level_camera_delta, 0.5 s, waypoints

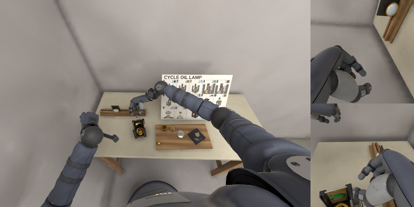R -119 574 384, -26 83 -48, -91 -5 40, 8, tips 15 30 124, 16 63 125, 7 44 67, -10 41 60, -22 40 55. L -351 550 302, -69 71 9, -1 10 -99, 6, tips 15 -32 124, 15 -63 125, 6 -43 74, -10 -41 66, -22 -39 59. Camera 708, 0 78 63, 100 0 0

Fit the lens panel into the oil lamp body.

R432500550501566504501t500500500m500500507r500500504l501499504 L500500500500500500501t500500500i500501500m500500500r500500500l500500500
